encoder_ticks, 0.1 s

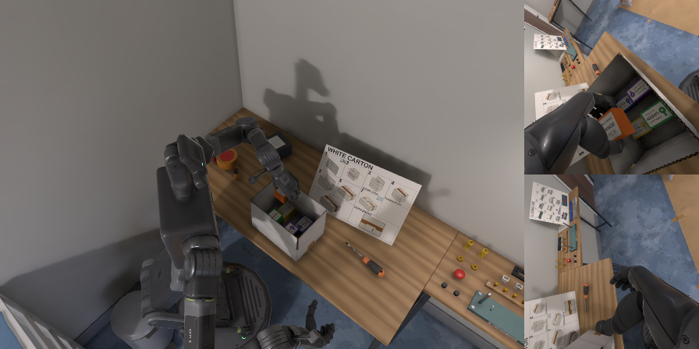R joints -28 57 68 126 89 -87 110, 332 -432 1133, 59 73 -36, 38 -64 -67, 76, tips 15 1 125, 21 92 125, 4 92 125, -12 93 122, -28 93 108. L joints 70 36 -59 130 67 -100 22, 355 100 1032, 3 32 -95, -56 79 25, 52, tips 15 -14 124, 21 -80 125, 4 -81 125, -12 -80 122, -28 -77 109. Torso joints 328. Base. Camera 113 -757 2273, 11 61 -78, 97 -22 -3
1726,2696,2817,3482,3060,1063,3297,76,15,1,125,21,92,125,4,92,125,-12,93,122,-28,93,108,2845,2461,1377,3524,2808,913,2298,52,15,-14,124,21,-80,125,4,-81,125,-12,-80,122,-28,-77,109,328,0,0,2048

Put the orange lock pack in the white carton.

1726,2696,2817,3483,3060,1063,3298,76,15,2,125,21,92,125,4,92,125,-12,93,122,-28,95,108,2765,2487,1326,3526,2710,981,2271,37,15,-31,121,21,-70,124,4,-75,124,-13,-77,122,-28,-78,110,328,0,0,2048
